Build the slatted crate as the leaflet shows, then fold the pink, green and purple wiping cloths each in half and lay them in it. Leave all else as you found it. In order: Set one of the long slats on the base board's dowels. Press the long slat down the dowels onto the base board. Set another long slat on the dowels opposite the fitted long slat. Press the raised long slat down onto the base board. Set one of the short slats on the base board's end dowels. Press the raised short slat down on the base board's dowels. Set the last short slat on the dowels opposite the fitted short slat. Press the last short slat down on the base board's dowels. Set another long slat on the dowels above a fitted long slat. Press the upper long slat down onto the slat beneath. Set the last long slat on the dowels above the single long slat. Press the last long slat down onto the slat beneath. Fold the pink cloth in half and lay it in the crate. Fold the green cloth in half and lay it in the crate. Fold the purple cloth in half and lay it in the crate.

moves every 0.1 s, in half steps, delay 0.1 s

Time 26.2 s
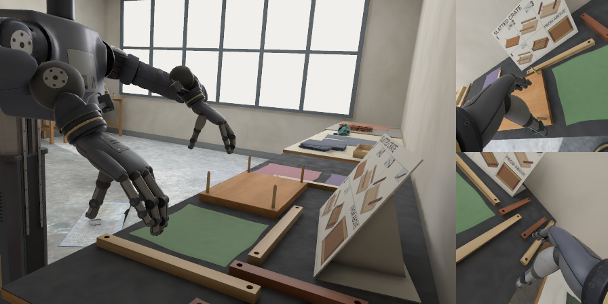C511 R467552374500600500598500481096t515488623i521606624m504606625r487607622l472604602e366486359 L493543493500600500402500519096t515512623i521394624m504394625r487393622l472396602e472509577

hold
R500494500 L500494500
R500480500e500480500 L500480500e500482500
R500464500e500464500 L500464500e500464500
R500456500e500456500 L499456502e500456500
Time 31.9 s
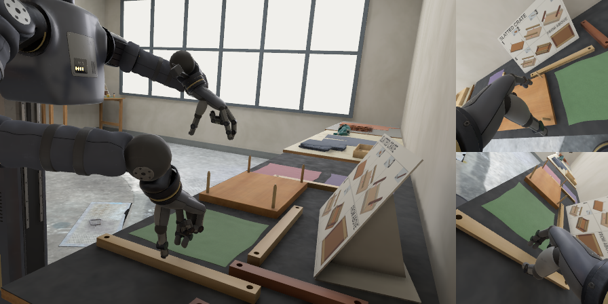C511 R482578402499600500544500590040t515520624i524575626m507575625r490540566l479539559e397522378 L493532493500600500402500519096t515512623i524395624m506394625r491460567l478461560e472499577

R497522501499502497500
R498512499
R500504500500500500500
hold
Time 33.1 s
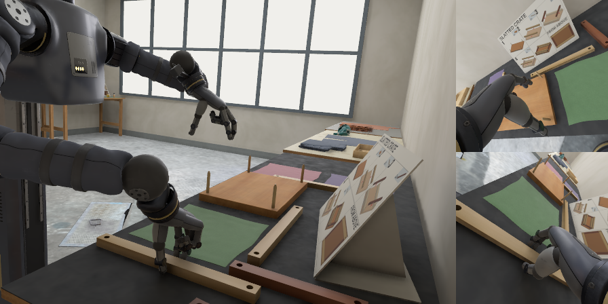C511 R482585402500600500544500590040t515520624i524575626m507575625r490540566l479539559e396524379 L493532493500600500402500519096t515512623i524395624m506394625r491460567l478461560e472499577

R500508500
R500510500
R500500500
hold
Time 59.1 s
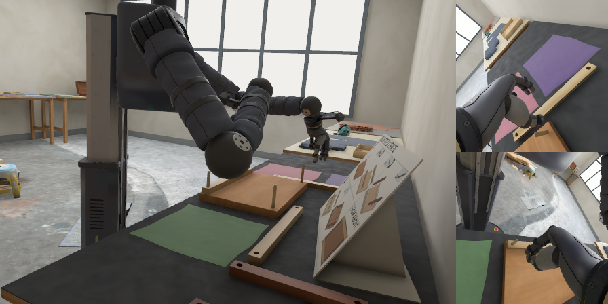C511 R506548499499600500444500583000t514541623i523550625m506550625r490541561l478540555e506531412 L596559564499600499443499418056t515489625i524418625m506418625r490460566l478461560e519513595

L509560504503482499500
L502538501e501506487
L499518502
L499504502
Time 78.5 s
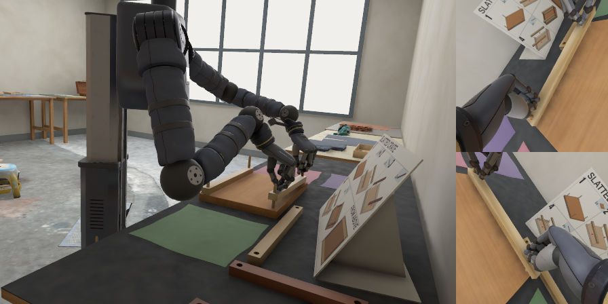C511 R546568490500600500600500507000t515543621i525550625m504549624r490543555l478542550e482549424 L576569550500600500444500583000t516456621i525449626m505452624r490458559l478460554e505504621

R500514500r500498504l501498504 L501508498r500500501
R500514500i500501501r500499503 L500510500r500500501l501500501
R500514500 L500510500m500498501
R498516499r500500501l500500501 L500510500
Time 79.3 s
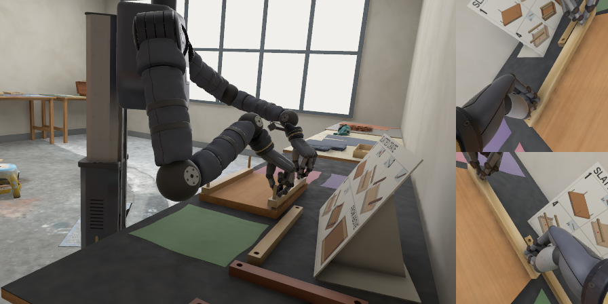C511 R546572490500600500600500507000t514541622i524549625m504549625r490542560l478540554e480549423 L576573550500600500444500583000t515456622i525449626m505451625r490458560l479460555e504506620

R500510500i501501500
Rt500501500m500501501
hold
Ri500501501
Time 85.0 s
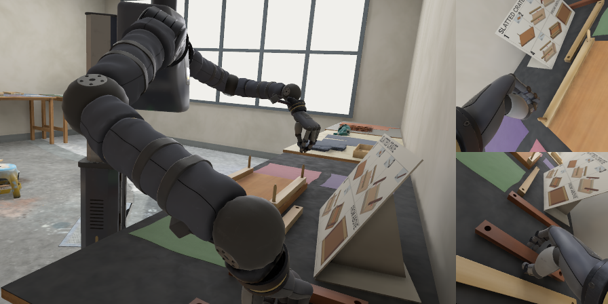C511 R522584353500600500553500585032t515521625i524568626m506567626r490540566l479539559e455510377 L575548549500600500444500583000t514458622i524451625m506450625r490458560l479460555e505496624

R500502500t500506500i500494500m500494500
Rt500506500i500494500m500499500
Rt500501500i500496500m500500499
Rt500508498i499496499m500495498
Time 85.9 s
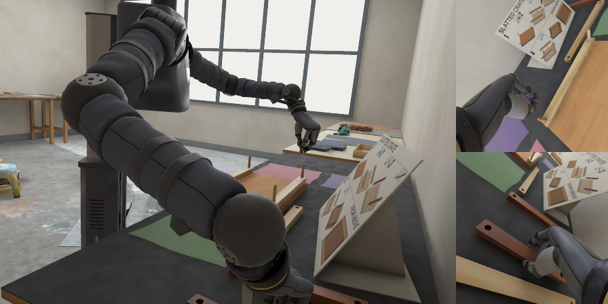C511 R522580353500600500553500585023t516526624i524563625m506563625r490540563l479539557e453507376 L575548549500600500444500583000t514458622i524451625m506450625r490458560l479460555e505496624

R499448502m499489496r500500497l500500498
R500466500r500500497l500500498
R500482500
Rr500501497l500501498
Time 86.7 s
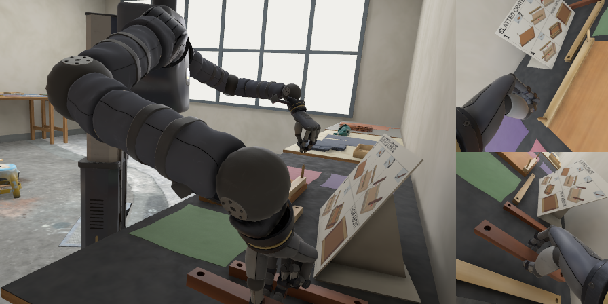C511 R522570353500600500553500585023t515525624i524563626m506563626r491541557l479540552e450503374 L575548549500600500444500583000t514458622i524451625m506450625r490458560l479460555e505496624

R503472519 L492500507500502500500
R508474554500498500500r500501499l500501499 L487500514500506500500
R513482594e465504508 L479500521499508502500
R515482617e465506510 L472500529499510502500
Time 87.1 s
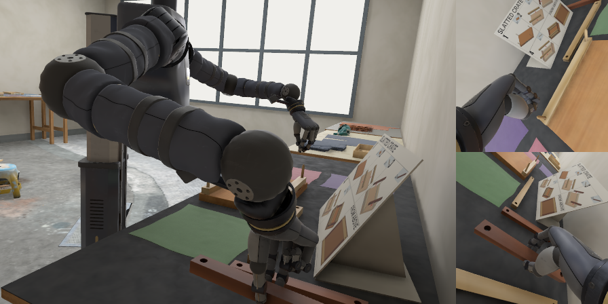C511 R523566359500600500553500585023t515525624i524563626m506563626r490542556l478541551e447503375 L574548550500600500446500584000t514458622i524451625m506450625r490458560l479460555e504496625

R515482623e472506509 L466500535500510500500
R516484624e484506506 L460500539500512500500
R517484622e496500500 L457500542500516500500
R517484622e506494496 L456500544500516500500
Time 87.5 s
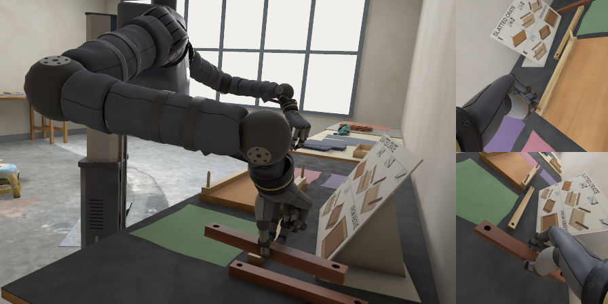C511 R527562389500600499552501585023t515525624i524563626m506563626r490542556l478542551e441504376 L565548559500600500455500589000t514458622i524451625m506450625r490458560l479460555e494494632

R518484625503498499500 L455500546500514500500
R518484625 L455500546500514500500
R517484622500498500500 L458500545499516502500
R519484618e567466478 L459502543499516502500
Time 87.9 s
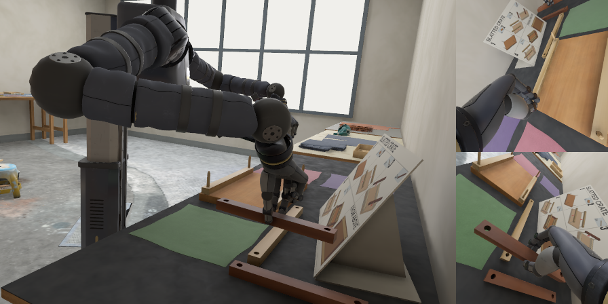C511 R532558417500600500552500586023t515525624i524563626m506563626r490542556l478542551e448501374 L556548569501600500465500594000t514458622i524451625m506450625r490458560l479460555e484491638

R519484614e585452477 L460502539500514500500
R515488597e582458484 L467500533500512500500
R511490573e554506502 L474500528499510502500
R511490562e529570524 L476500524499508502500
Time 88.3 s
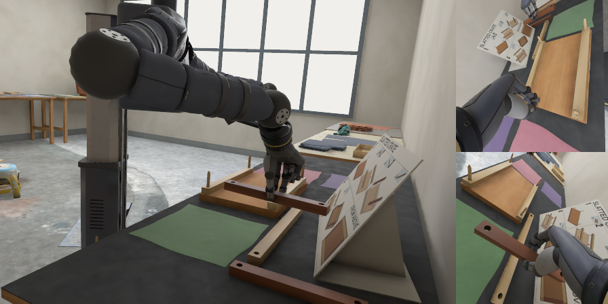C511 R535556438499600499551501586023t515525624i524563626m506563626r490542556l478542551e462493370 L548548577501600500474500597000t514458622i524451625m506450625r490458560l479460555e478489641

R512492567e524604539 L474500523502508501500
R514490590e548610555 L466498531502510501500
R517486613501498498500e574602569 L461500542500514500500
R521482624e591588581 L461502542500514500500
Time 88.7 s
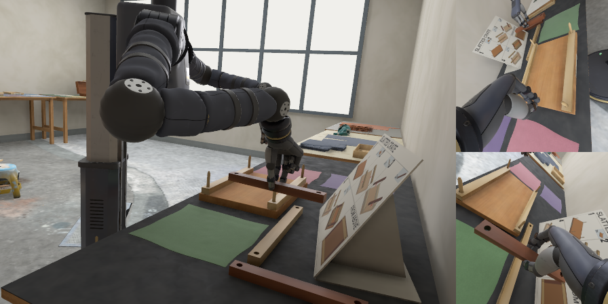C511 R538553457500600500551500586023t515525624i524563626m506563626r490542556l478542551e475518382 L541548584500600500482500598000t514458622i524451625m506450625r490458560l479460555e470485643

R520482625 L466502537500512500500
R519484623 L472500529499510502500
R520488621502498501500 L477500522499508502500
R522490622502496501500 L484500515500506500500
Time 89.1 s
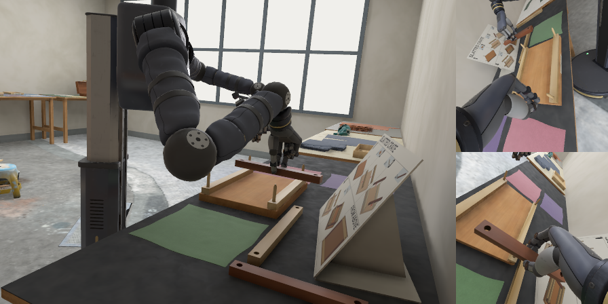C511 R542550482500600500550500586023t515525624i524563626m506563626r490542556l478542551e491531398 L535548591500600500490500600000t514458622i524451625m506450625r490458560l479460555e465482644

R523490623 L491500509
R525490623501498498500 L496500505
R525492623501496498500
R523492623
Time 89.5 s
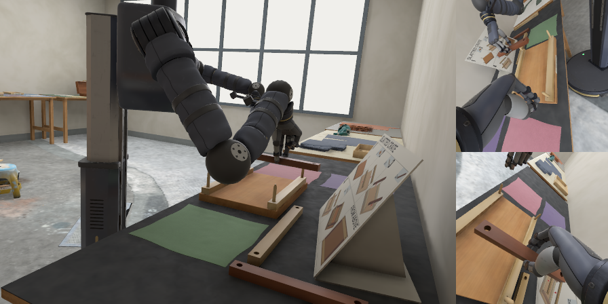C511 R549548513500600500548500588023t515525624i524563626m506563626r490542556l478542551e511536430 L532548594500600500493500600000t514458622i524451625m506450625r490458560l479460555e463481645

R522492620502498501500
R520494621502498501500t503521494i498489496r500501500
R516498624501496498500
R509502625e527464596
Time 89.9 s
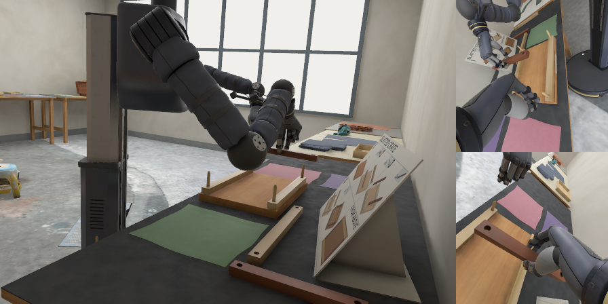C511 R554547536499600500546501589023t515525624i524563626m506563626r490543556l478542551e518534448 L532548594500600500493500600000t514458622i524451625m506450625r490458560l479460555e463481645

R502508622503498499500e538444576
R498522611e540438562
R497534593503498499500e528444554
R500540553e517464530
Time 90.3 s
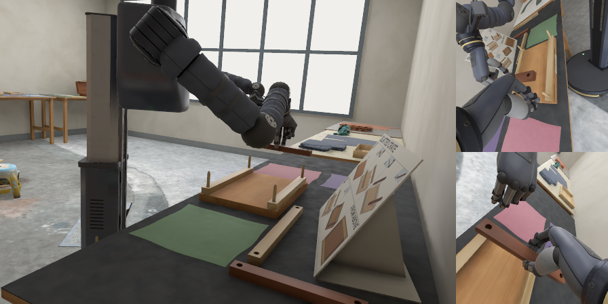C511 R555550566500600499544501590023t516525624i524563626m506563626r490543556l478542551e527519470 L532548594500600500493500600000t514458622i524451625m506450625r490458560l479460555e463481645

R502538516e511484500
R502524496e504500491
Re501502494
hold
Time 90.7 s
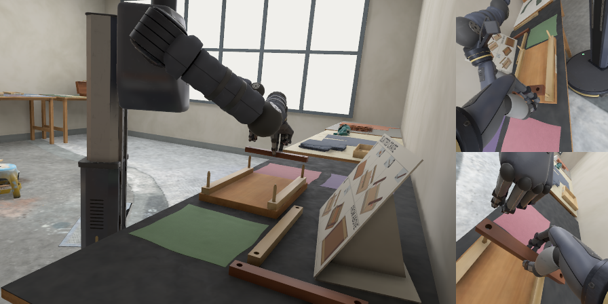C511 R555556571501600499544500590023t516525624i524563626m506563626r490543556l478542551e529517471 L532548594500600500493500600000t514458622i524451625m506450625r490458560l479460555e463481645

hold
R499502502
R500502500e504494500
R502504501e507490499
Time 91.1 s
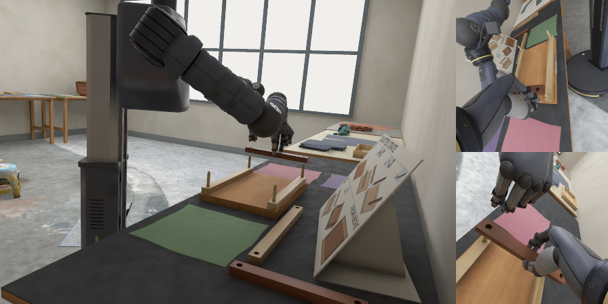C511 R555557571501600500544500590023t516525624i524563626m506563626r490543556l478542551e528518470 L532548594500600500493500600000t514458622i524451625m506450625r490458560l479460555e463481645

R502506501500498500500e509488500
R502508501500496500500e509488500
R502508501e507488499
R502508501t501522494m500491496e506490501
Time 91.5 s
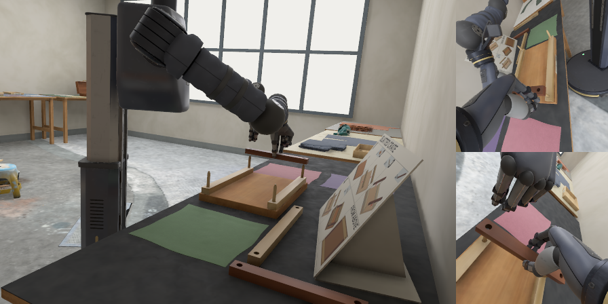C511 R555559571501600500542500591023t516525624i524563626m506563626r490543556l478542551e531514470 L532548594500600500493500600000t514458622i524451625m506450625r490458560l479460555e463481645

R502508501e506490501
R500508500e507490499
R500510500e505490498
R500510500e504492500
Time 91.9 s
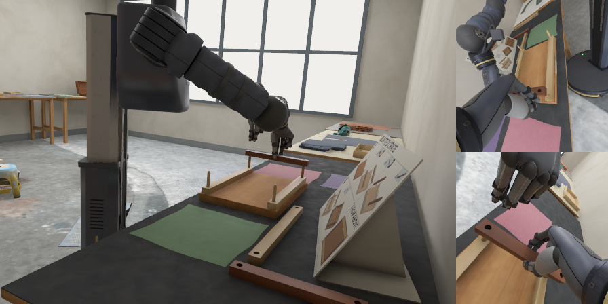C511 R556561571501600500542500591023t516525625i524563626m507563626r490543556l478542551e532512470 L532548594500600500493500600000t514458622i524451625m506450625r490458560l479460555e463481645

R500508500e504492500
R500508500e504492500
R500510500e503496499
R500510500
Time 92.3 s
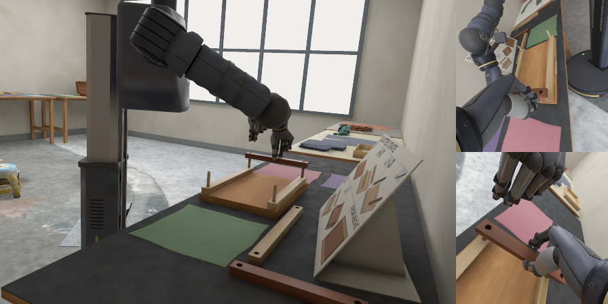C511 R556562571501600500542500591023t516525625i524563625m507562625r490543556l478542551e533511470 L532548594500600500493500600000t514458622i524451625m506450625r490458560l479460555e463481645

R498508499
R498506499
hold
hold
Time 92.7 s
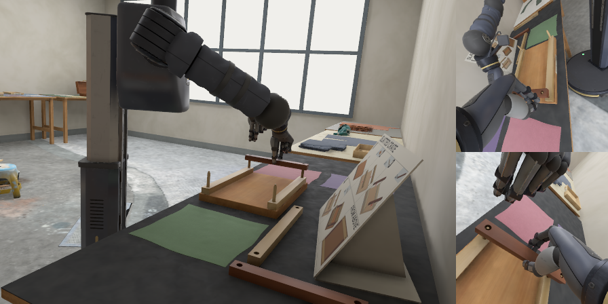C511 R556564571501600500542500591023t516525625i524563625m507563625r490543556l478542551e532512470 L532548593500600500493500600000t514458622i524451625m506450625r490458560l479460555e463481645

hold
Rt500511498i499495499m499495499
Rt501500500i500499500m500499500
Rt500499500i500502500m500501500
R500500500t500498500i500503500m500503500
Rt500497500i500504500m500504500
Rt500494500i500508500m500509500r500499502l500499501
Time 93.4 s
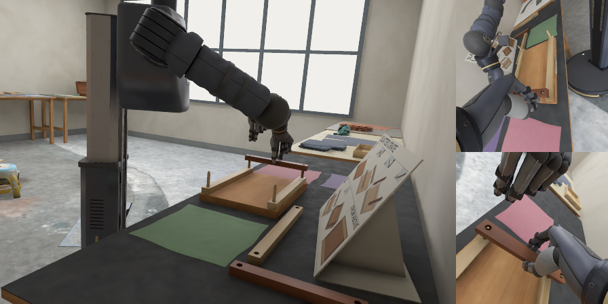C511 R556565571501600500542500591029t516522625i524566626m506565626r490543556l478542551e532512470 L532548594500600500493500600000t514458622i524451625m506450625r490458560l479460555e463481645

Rt500495500r500500504l501497503
Rt499500499m500505499r500499505l501498505
Rr500497505
Rt499503500r500497504l500500502
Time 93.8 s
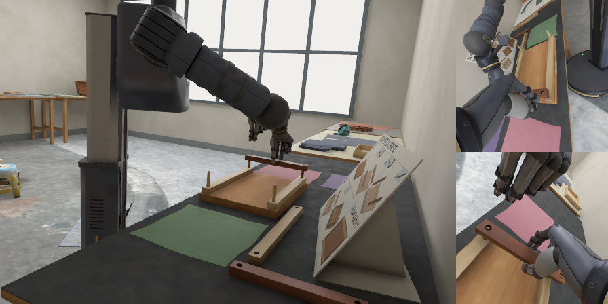C511 R556565571501600500542500591039t515519624i524572626m507573625r490542560l479539555e532512470 L532548594500600500493500600000t514458622i524451625m506450625r490458560l479460555e463481645

Rr500498503l500501503
Rr500500502
Rr500500502l500500503
Rr500500502
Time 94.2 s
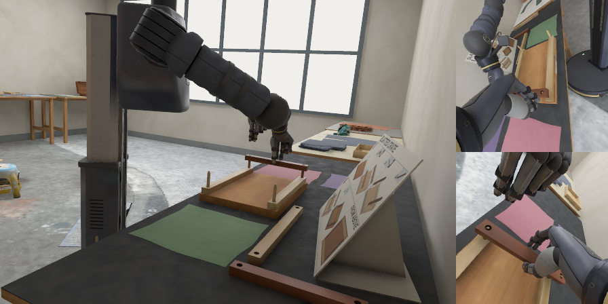C511 R556564571501600500542500591037t515521625i524573626m507573625r490540564l478540558e532512470 L532548594500600500493500600000t514458622i524451625m506450625r490458560l479460555e463481645

R500490500r500500502
R500474500e510482498
R500462500e519464497
R501458498e519462497
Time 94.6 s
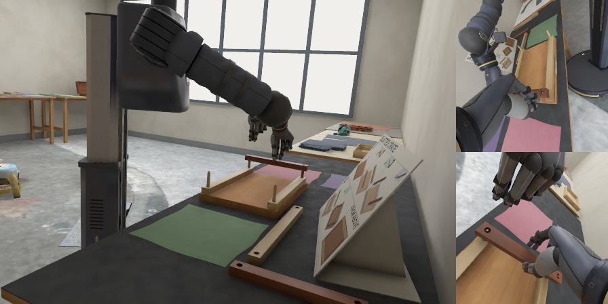C511 R556560571501600500542500591037t515521625i524573626m507573625r490540566l478539559e534507469 L532548594500600500493500600000t514458622i524451625m506450625r490458560l479460555e463481645

R501468498e512476499
R498486499
R498498499
hold
